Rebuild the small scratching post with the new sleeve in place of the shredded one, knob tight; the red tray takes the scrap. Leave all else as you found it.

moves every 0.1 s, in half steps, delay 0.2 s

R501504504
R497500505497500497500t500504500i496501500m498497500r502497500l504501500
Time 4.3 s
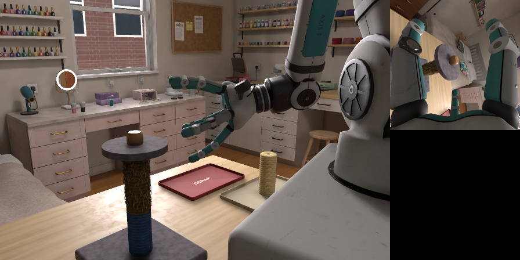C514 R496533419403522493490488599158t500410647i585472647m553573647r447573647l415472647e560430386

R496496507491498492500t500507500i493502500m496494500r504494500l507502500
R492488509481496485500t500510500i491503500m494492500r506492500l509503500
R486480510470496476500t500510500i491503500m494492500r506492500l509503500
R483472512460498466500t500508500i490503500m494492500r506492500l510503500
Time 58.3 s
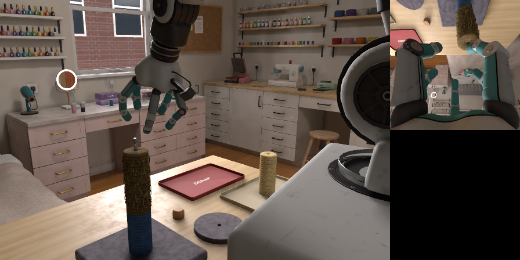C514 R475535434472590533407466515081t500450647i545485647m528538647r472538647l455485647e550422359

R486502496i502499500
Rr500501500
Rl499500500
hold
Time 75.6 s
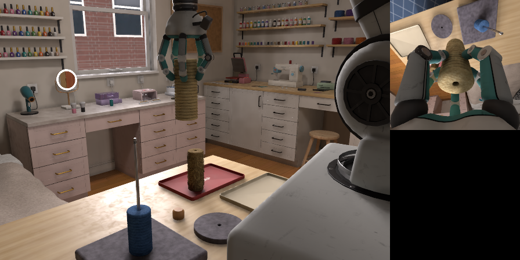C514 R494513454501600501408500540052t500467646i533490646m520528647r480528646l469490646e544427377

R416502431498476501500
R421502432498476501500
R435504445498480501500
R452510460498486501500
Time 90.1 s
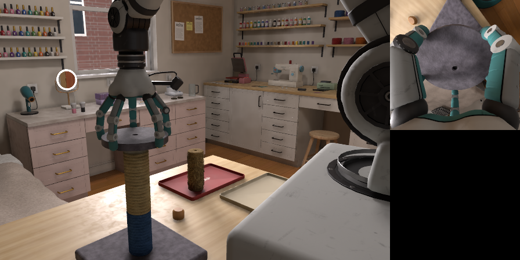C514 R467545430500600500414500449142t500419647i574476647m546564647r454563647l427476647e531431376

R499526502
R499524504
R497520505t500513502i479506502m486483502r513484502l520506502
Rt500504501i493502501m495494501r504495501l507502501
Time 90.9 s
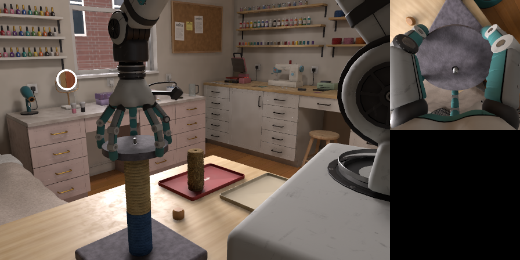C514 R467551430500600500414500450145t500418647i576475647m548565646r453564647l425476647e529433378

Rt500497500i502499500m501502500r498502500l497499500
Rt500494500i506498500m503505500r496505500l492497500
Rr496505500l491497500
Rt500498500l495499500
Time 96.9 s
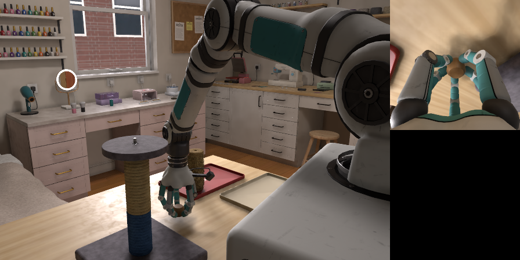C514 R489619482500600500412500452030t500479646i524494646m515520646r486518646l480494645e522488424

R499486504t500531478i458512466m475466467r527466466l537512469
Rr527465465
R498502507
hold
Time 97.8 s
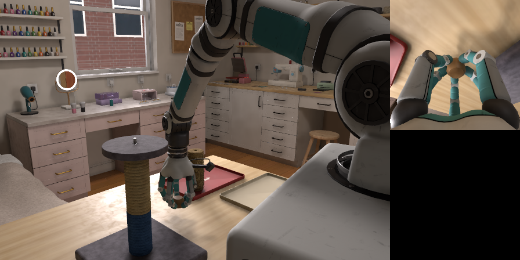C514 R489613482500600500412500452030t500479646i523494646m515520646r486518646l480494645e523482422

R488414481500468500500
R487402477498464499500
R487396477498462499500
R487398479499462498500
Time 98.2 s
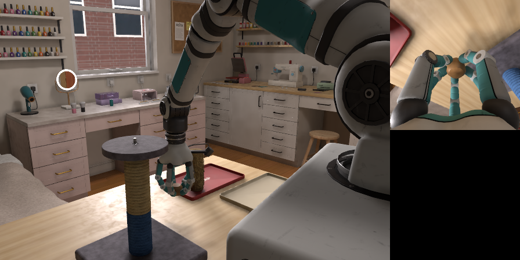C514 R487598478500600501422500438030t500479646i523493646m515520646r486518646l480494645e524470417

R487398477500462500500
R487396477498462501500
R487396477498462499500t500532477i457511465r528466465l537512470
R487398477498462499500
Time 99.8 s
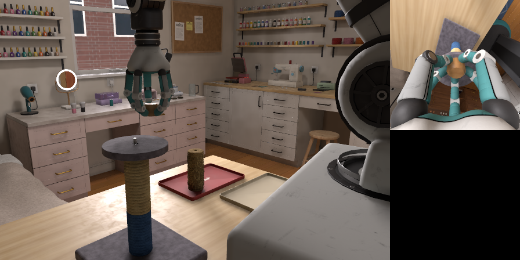C514 R474534445500600501525501403030t500479645i523493646m515520646r486519646l480494645e534432380

R477526451500470500500
R483532465500478500500
R488534483498488501500
R495534497498496501500i458513465r529466464l536511472
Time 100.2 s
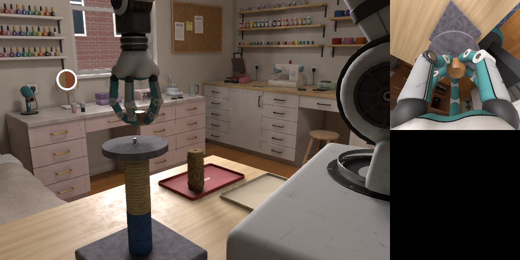C514 R468537432500600500549500413030t500479645i523493646m515520646r486519646l480494645e533430375

R497528505
R497524505
R497520503
R499518502
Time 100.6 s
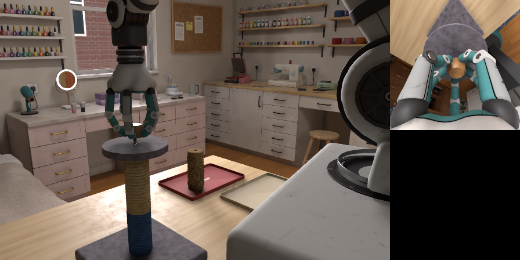C514 R467543430500600500554500416030t500479645i523493646m515520646r486519646l480494645e531431375

R499514504
hold
hold
R501506504500544500500
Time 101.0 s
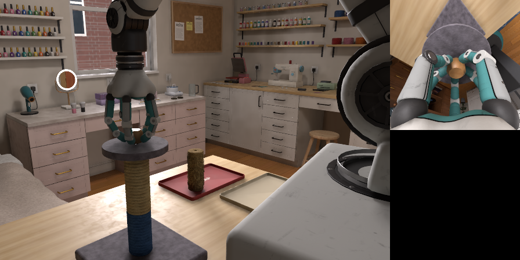C514 R467546430500600500554500416030t500479645i523494645m515520646r486519646l480494645e530431376

R501506504500588500500
R501506504498606501500
R501506504498608501500i457511465m473466466l536511473
R499506502498610501500
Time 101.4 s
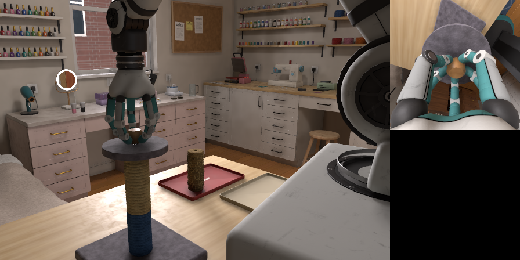C514 R467546430500600501526501404030t500479646i523494645m515520645r486519646l480494645e531431376

R499506502500610500500
R499506502500608500500
R499506502498608501500
R497506503498608501500
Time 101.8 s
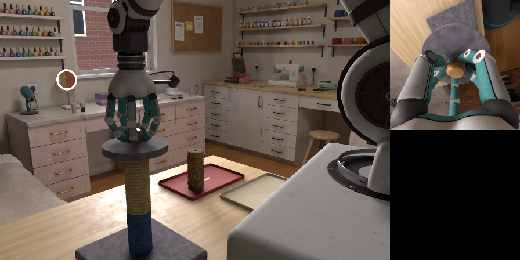C514 R467546430500600501441500419030t500479646i523493645m515520645r486519646l480494645e531431376

R496506501498608501500
R496506501498608501500
R494506502498610501500
R495506504500610500500
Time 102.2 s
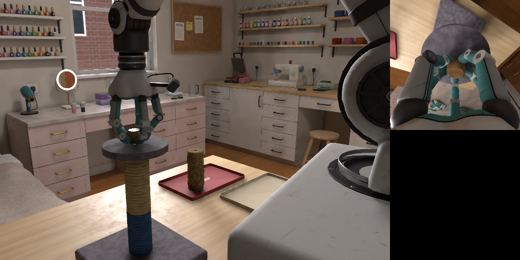C514 R468546430500600500401500484030t500479646i523493646m515520646r486519646l480494645e531431376

R495506504500608500500
R493506504500608500500
R493506504498608501500
R494506506498608501500
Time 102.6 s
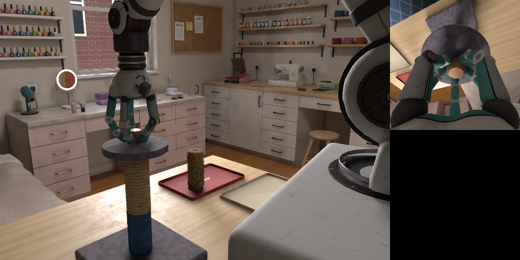C514 R468546430500600500420500559030t500479646i523493646m515520645r486519646l480494645e531431376

R494506506500610500500
R494506506500610500500t501533476i457512464m472467466l535511473
R494506508501608502500
R494506508500608500500
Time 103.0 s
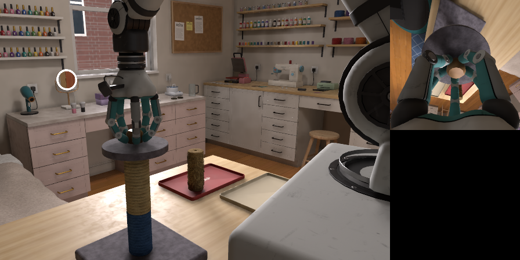C514 R468546429500600500486500599030t500479646i523493645m515520645r486519646l480494645e530431376

R497506509500608500500
R497506509500608500500
R497506509500610500500
R499506509500610500500
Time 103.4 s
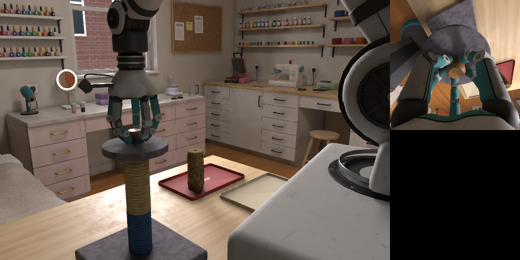C514 R467546429500600500560500580030t500479646i523493645m514520645r486518646l480494645e530431376

R499506509500608500500
R500506508500608500500r531467464
R500506508500608500500
R500506508500608500500
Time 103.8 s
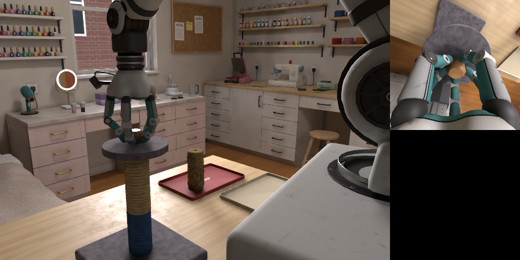C514 R467546429500600500599500513030t500479646i523493645m514521645r486518646l480494645e530431376

R502506508500582500500
R502506508500540500500
hold
hold
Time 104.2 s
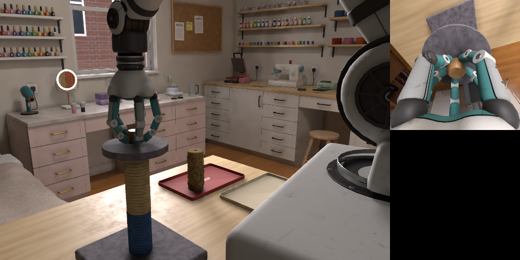C514 R467546429499600500587501450030t500479646i523493645m514520645r486519646l480494645e531431376

Rt500524484i467509477m479474479r523474477l526508483
R502504506499498498500t500508496i489503495m493492495r508492495l508503496
Rt500499500i500500501m500500501r500500501l500500501
R502506506i501500500m500501500r500501500l500501500
R502506506l500500499
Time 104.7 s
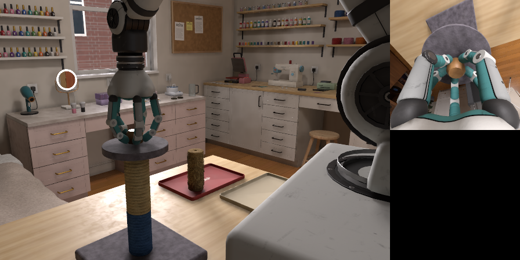C514 R467546429500600500586500449031t500478646i523493646m514521646r485519646l479493646e531431376

R502506506500498500500t500500499i500500499m501501499r501500499
Rt500498499i503499499m502502499r500502499l499500498
R499504504500492500500t500495499i506498500m504504500r499505499l495499499
R499504504500456500500t500494500i505498501r498505500l494499500
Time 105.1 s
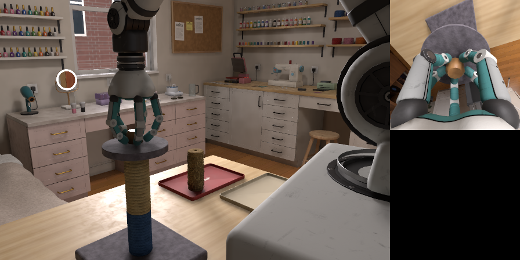C514 R467546430500600500587500451036t500475646i525493646m515522646r483520647l476492646e531431376

R497504505500416500500t500495501i502499501m502502501r499503501l494499501
R497502505500398500500t500498501m500500501l498499501
R497502505500394500500
R499502504500394500500
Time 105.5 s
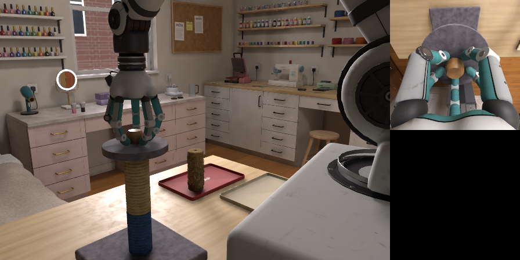C514 R468546430500600500599500490046t500469646i530491646m518526646r482525647l470491646e531431376

R499504504500394500500
R497504505500394500500
R497504505500394500500
R497502505500394500500
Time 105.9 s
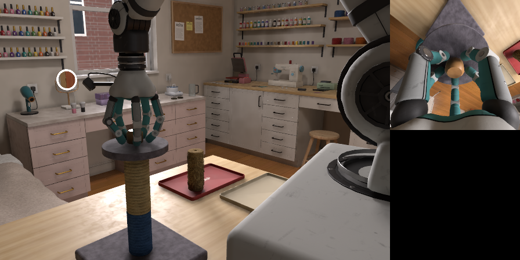C514 R468546430500600500583500555046t500469646i529491646m518525647r482525647l470490646e531431376

R499502504500394500500
R499504504502394499500
R499504502502392499500
R497502503499392498500
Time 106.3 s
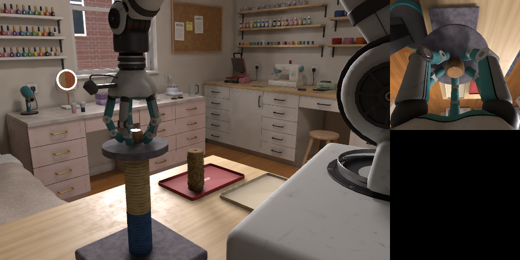C514 R468546430499600500510500599046t500469646i529491646m518525647r482525647l471490646e531431376

R497502505499394498500
R497504505500394500500
R499504504500394500500
R499504504500394500500
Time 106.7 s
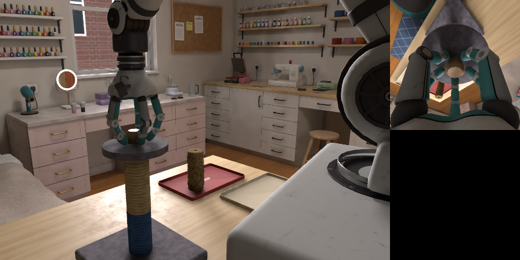C514 R467546430500600500444500583046t500469646i529491646m518525647r482525647l471490646e531431376

R497504505499394498500
R497504505499394498500
R497502505500394500500
R499502502500394500500
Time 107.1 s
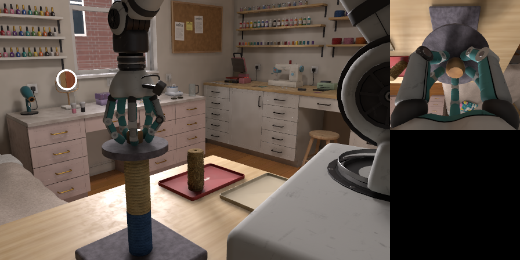C514 R467546430500600500400500509046t500469646i529491646m518525647r482525647l471490646e531431376

R499502502500394500500
R499504504500394500500
R499504504500394500500
R499504504500394500500
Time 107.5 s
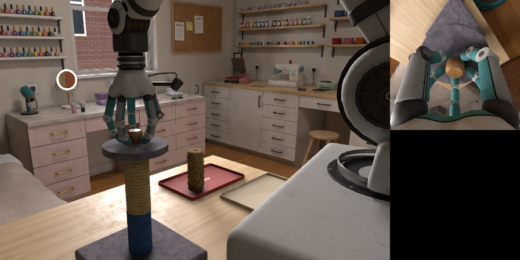C514 R467546430500600500423500436046t500469646i529491646m518525647r482525647l471490646e531431376

R497502505500394500500
R497502505502394499500m500499500r501499500
R497504503502392499500t500504500i496501500m498496500r503496500l504501500
R499504502500394500500t500505500m497496500r503495500
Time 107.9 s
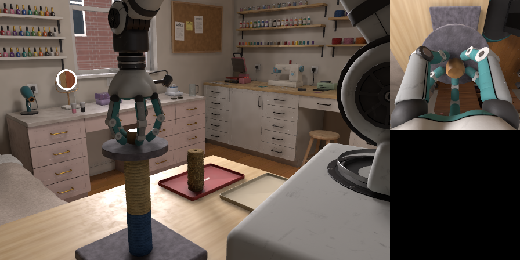C514 R467546430500600500491500400046t500469646i529491646m518525647r482525647l471490646e531431376

R499504504500422500500t500505500i495501500m497496500r503495500l504501500
R499502504500464500500t500505500i495501500m497496500r503495500l504502500
R497502505500490500500t500505500i495501500m497496500r501499499l504502500
Rt500499500i499500500m497496500l505502500
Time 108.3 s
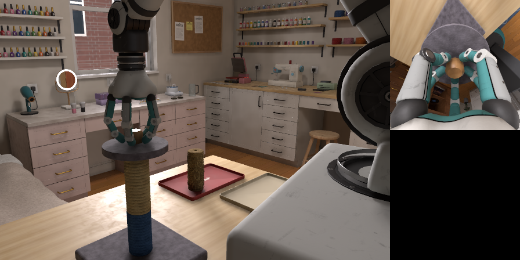C514 R468546430500600500553500415036t500474647i525492647m515521647r484521647l474492646e531431376

Rt500508496i489504494m493490494r509489493l510503495
R497504505499528498500t500520488i473509482m483476481r519474481l527508483
R497504505500570500500t500531479i461513468m475466466r526464467l539513468
R497502505500598500500t500532478i459513465m474465464r526463464l540513465
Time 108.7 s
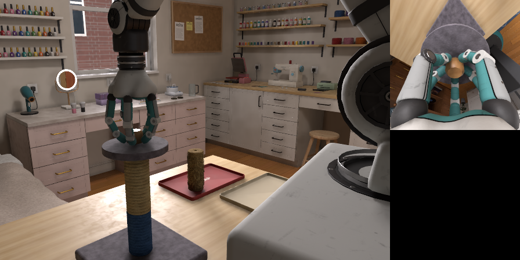C514 R468546429500600500552500415032t500476646i523492646m514519647r486520646l477492647e531431376

R498502507498606501500i459513466r525463465l539513467
R498502507498608501500m474466465
R497502505500608500500r524463466
R497502505500608500500i460512467
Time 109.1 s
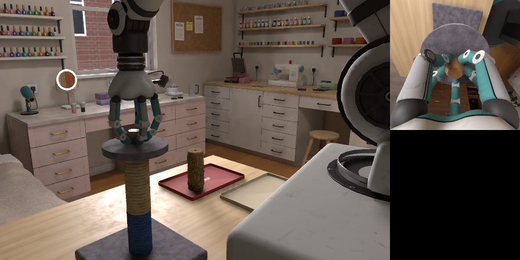C514 R467546429500600500485500401030t500477645i522494645m514518646r488520646l478493645e530431376

R497502505500606500500
R498502507500606500500
R498502507500608500500
R498502507500608500500
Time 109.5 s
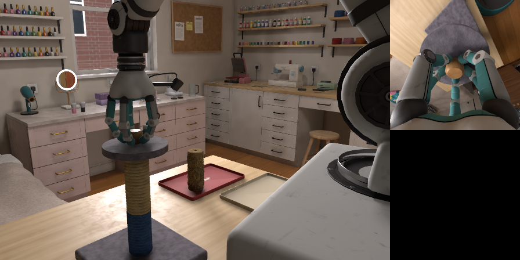C514 R467546429500600500419500441030t500477645i522493645m514518646r487519646l478493645e531431376

R498502507500606500500
R498502507498606501500r523463466
R498502507498608501500
R498502507500608500500
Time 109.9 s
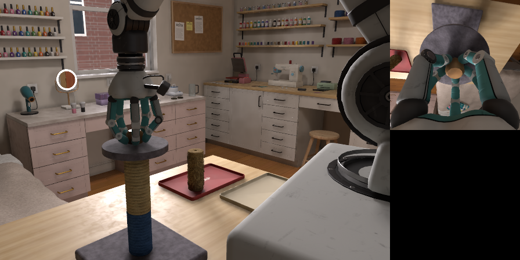C514 R467546429500600500401500516030t500477645i522493645m514518646r487519646l478493645e530431376

R497502505500606500500
R498502507500606500500
R500502506500608500500
R500502506500608500500r522463466l538515467
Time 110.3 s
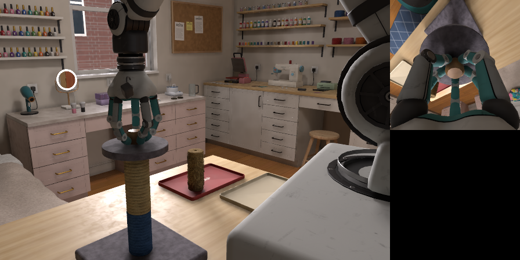C514 R467546429500600500442500582030t500477645i522493645m514518646r487519646l478492645e530431376

R500502506500608500500
R500502506500606500500
R499502504500606500500
R499502504500608500500
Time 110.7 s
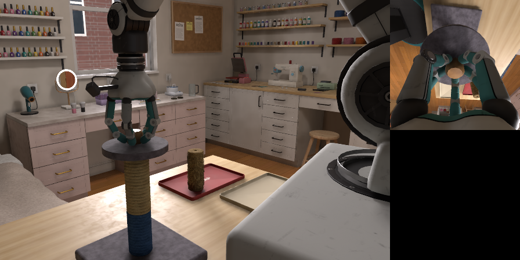C514 R467546429500600500509500600030t500477645i522493645m514518646r487519646l478492645e530431376

R499502504498608501500
R499502504500606500500
R499502504500606500500i459511467m474466464l539515467
R497502505500608500500
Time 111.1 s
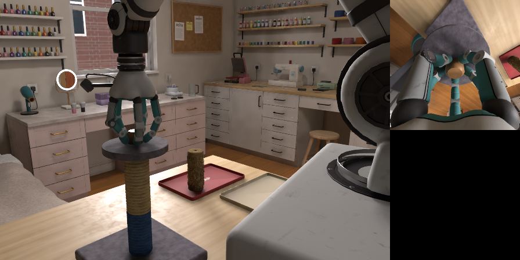C514 R467546430500600500577500564030t500477645i522493645m514518646r487519646l478492645e531431376

R497504505500608500500
R497504505500606500500
R497504505500594500500
R497504505500554500500
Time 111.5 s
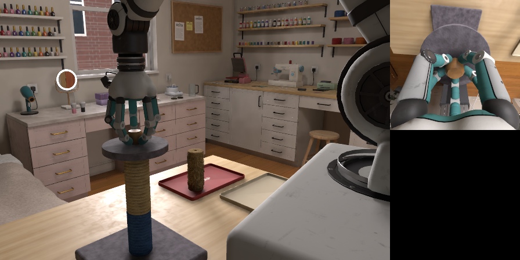C514 R467546430500600500600500490030t500477645i522493645m513518646r487519646l478493645e530431376

R497502505500518500500
Rr522462467
hold
Rt500521488i471507481m482475479r516473481l528511481
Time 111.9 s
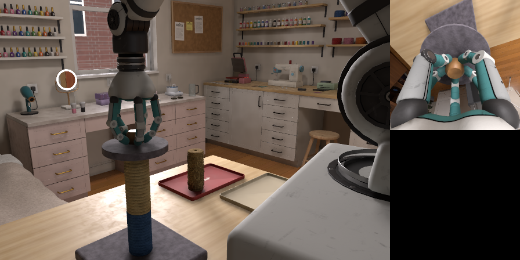C514 R467546430500600500586500449030t500477645i522493645m513518646r487519646l478493645e530431376

Rt500505498i492502497m495493497r504493497l508503497
R497502505500498500500t500499500i500500501m500500501r501500500l500500501
Ri501500500m500500499r500500499l500500499
R497504505500498500500t500500499m500500499r500500499l500500499
Rt500500499m500500499l500500499
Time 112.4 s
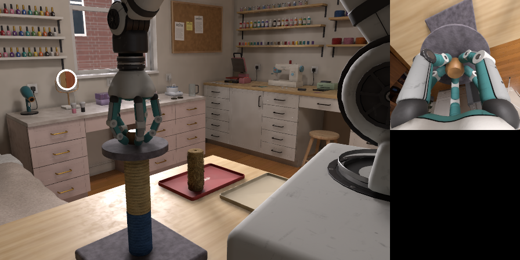C514 R467546430500600500586500449034t500475646i524493647m514520647r486521647l476492647e530431376

R499504504500498500500t500497499i502498499m502502499r499502499l498499499
Rt500493501i505497500m504505500r496504500l495498500
R499502504500486500500i506497500m504505500r496505500l494498500
R499502504500446500500t500497501r497503501l496499501
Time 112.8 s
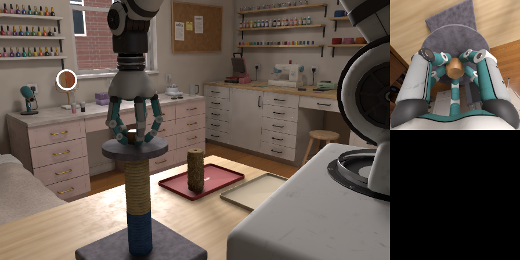C514 R467546430500600500587500451038t500473645i525492646m515522646r484522646l475491646e530431376

R499502504500410500500m501501500
R497504503499396498500
R497504503499394498500
R497504505500394500500i500500501
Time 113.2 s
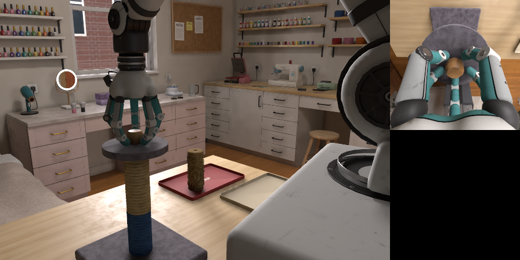C514 R468546430500600501600500494048t500469646i530490646m519526646r481526647l470490646e531431376

R499504504500394500500
R499502504500394500500
R499502504500394500500
R497504505499394498500
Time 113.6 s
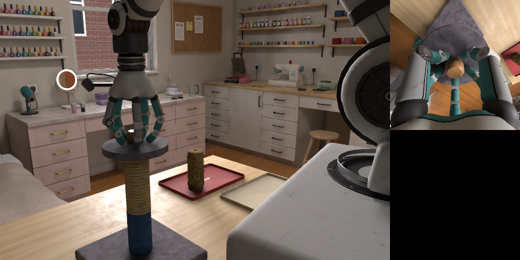C514 R467546430500600501581500559048t500469646i531490647m519526646r481526647l470490647e531431376

R497504505499394498500
R497504505500394500500
R499502504500394500500
R499502504500394500500
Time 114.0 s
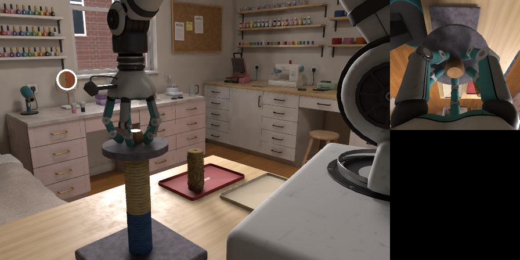C514 R467546430500600500506500600048t500469646i531490647m519526646r481526647l470490647e530431376

R497504505499394498500
R497504503499394498500
R497504503500392500500
R499502504500392500500
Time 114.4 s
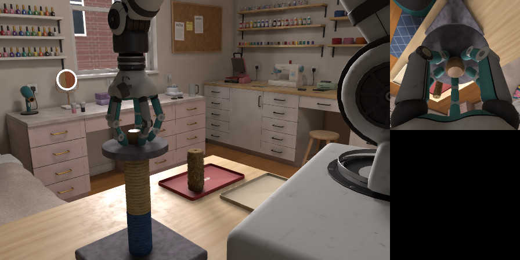C514 R467546430500600500433500575048t500469646i531490647m519526646r481526647l470490647e531431376

R499502504500394500500
R499504504500394500500
R499504504499394498500
R497504505499394498500
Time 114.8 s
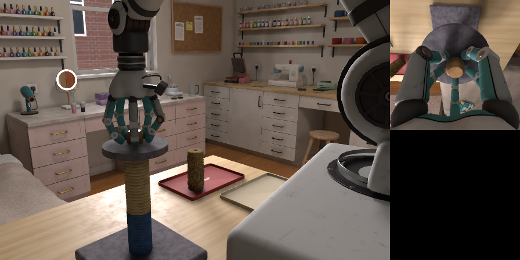C514 R467546430499600500400499505048t500469646i531490647m519526646r481526647l470490647e531431376

R497504503500394500500
R499504502500394500500
R499502504500394500500
R497502505500394500500
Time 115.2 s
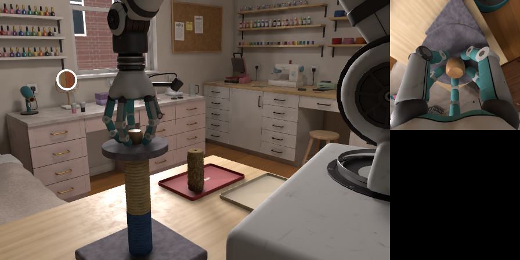C514 R467546430500600500426500433048t500469646i531490647m519526646r481526647l470490647e530431376

R497504505500394500500
R499504504500394500500t500501500i498501500m499499500r501498500l501501500
R499504504500394500500t500504500i494502500m497496500r503495500l504502500
R499502504500396500500t500504500r503495500l505502500
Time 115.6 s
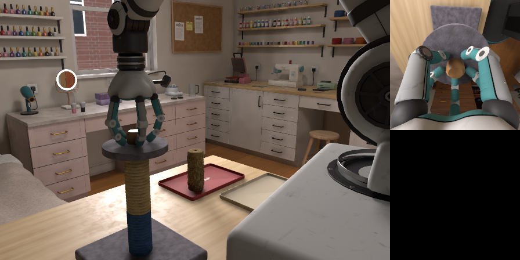C514 R467546430500600500496500400048t500469646i530490647m519526646r481526647l470490647e530431376

R497502503500428500500t500504500i494502499m497496500r504495499l505501500
R497502503500470500500t500504500i494502499m497496500r504495499l505501500
Rt500504500i495502500m497496500r504496500l505501500
Rt500504500i499500500m497496500r501500500l505502500
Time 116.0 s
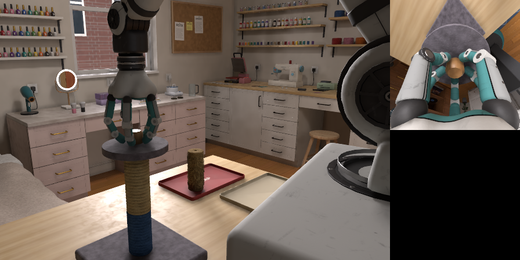C514 R467546430500600500554500416037t500473646i525492647m516522647r484521647l475492647e530431376

R499504504500504500500t500504498i492502496m496494497r505494496l507503497
R499506504500536500500t500517491i474508484m485479485r516478485l524508485
R499506504500578500500t500526483i463512472m478470473r523469473l536512473
R497504505500602500500t500523486i466512476m480473477r520471477l533510477
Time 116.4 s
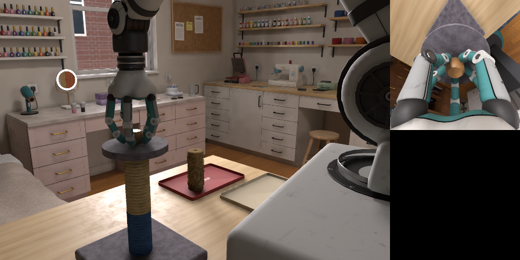C514 R467546430500600500551500414033t500476646i523492647m515520647r485520647l477492647e531431376

R497502505500606500500t500525484i464513473m478470474r521469473l535512473
R497502505498606501500t500528481i461515467m476467468r524465467l539513468
R497502505498608501500t500530479i459515465m475466466r525464465l540514465
R497502505500608500500r524464465
